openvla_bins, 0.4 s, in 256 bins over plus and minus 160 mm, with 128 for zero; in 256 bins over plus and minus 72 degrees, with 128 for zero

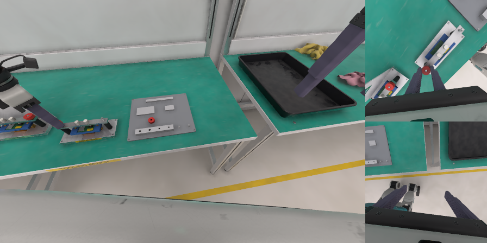R 317 -63 249, 0 59 81, 100 5 -4, 128. L -471 5 453, 0 59 80, 84 43 -32, 28. Base. Camera 449, 0 -59 -81

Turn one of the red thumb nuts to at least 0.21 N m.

128 128 128 128 128 128 255 128 128 128 128 157 167 1 128 128 128
